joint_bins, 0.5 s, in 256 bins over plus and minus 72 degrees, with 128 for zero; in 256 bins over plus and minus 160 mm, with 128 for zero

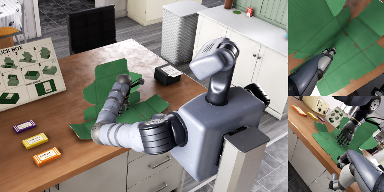R joints 24 33 -62 128 1 -70 52, 419 -21 969, 20 14 -97, 89 38 24, 7, tips 16 19 106, 20 40 66, 6 44 74, -10 40 66, -21 39 59. L joints 56 13 -56 77 49 -101 50, 535 51 991, -55 -2 -83, -83 -2 55, 31, tips 55 -104 74, 27 -143 96, 3 -156 99, -18 -145 97, -40 -123 85. Torso joints 820. Base. Camera -671 803 2129, 67 -47 -57, -54 -84 6

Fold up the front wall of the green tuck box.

125 128 126 123 124 135 130 22 128 128 128 128 129 127 128 128 128 128 128 128 128 128 128 122 133 128 144 128 123 137 51 128 128 128 128 128 128 129 129 130 128 128 128 128 128 128 128 128 128 128
